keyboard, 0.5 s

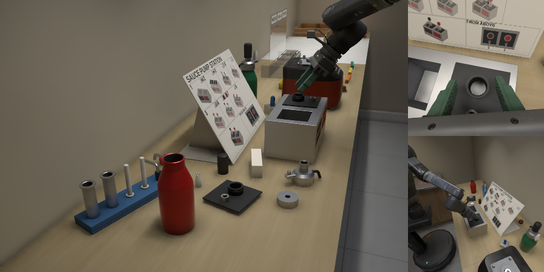R 306 361 1216, -61 79 7, 11 0 99, 56. Base. Camera 540, -2 40 92, 100 4 0

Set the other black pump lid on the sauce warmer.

> a53 r17 s84 k1 q3 l8 z3
